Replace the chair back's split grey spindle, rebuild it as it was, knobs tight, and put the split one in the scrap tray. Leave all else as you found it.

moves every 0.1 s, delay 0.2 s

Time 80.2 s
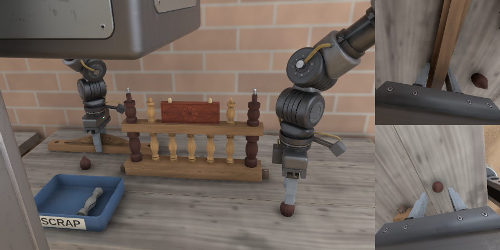C524 R555608392500600500474500403052e593494370 L419618476499600500488500401036e401506434

L514445493502500491500
L519443490501500488500
L524444488500500487500
L527444487499500487500
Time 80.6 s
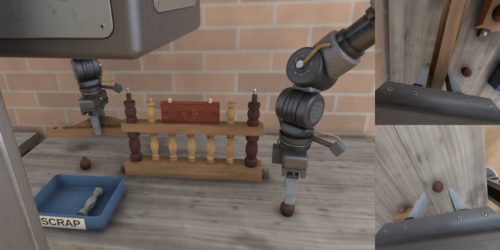C524 R555608392500600500474500403052e593494370 L423599475508600503488504401036e385492440

L530447486498501489500
L531447486497501491500e490474503
L532449484495501493500e499475504
L533451483494501495500e508475506
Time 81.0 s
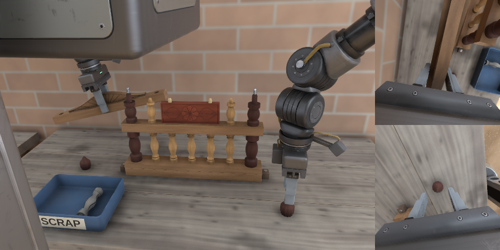C524 R555608392500600500474500403052e593494370 L435575469526597501488504401036e371478441

L536453482494501497500e516476507
L538456481495501499500e522477507
L541459479496501501500e530479508
L543464478496501502500e536479506
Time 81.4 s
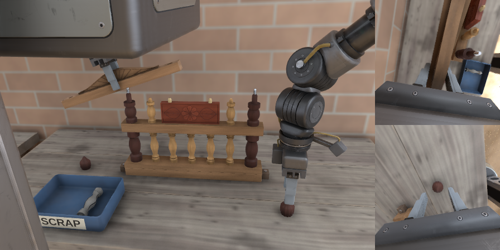C524 R555608392500600500474500403052e593494370 L447558463530595495487498401036e373470443

L545470477498501504500
L547476476499501506500
L549485474501501509500
L551491475503500510500
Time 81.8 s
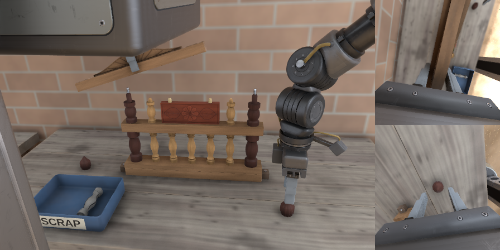C524 R555608392500600500474500403052e593494370 L465545454526596490486494401036e387461445

L551498474505500511500e575489487
L549504474506501511500e578485479
L542510477506501511500e573491474
L534515482505500509500e560501474
